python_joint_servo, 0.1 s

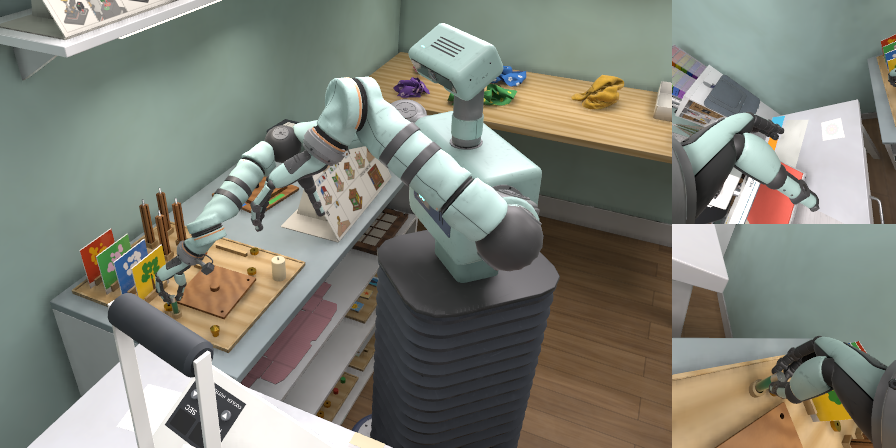R joints 85 33 -98 58 -132 54 -122, 666 -154 65, 0 0 -100, 98 -17 0, 6, tips 12 31 104, 21 50 105, 5 48 105. L joints 114 80 -65 97 131 -114 82, 471 262 511, 0 0 -100, -100 0 0, 81, tips 13 10 103, 18 -89 104, 3 -90 105. Torso joints 307. Base. Camera 658 1058 1036, -26 -79 -55, -95 31 0
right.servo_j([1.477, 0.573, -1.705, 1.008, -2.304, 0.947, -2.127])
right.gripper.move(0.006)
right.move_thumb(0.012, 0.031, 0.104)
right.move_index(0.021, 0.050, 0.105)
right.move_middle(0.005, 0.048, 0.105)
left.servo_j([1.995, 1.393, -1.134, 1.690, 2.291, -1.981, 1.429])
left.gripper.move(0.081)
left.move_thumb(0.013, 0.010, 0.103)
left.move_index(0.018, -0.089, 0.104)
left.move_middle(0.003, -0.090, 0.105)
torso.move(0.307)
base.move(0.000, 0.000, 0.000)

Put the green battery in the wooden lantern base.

right.servo_j([1.497, 0.589, -1.706, 1.033, -2.296, 0.964, -2.133])
right.gripper.move(0.000)
right.move_thumb(0.014, 0.040, 0.101)
right.move_index(0.019, 0.044, 0.103)
right.move_middle(0.005, 0.045, 0.104)
base.move(0.000, 0.000, 0.001)
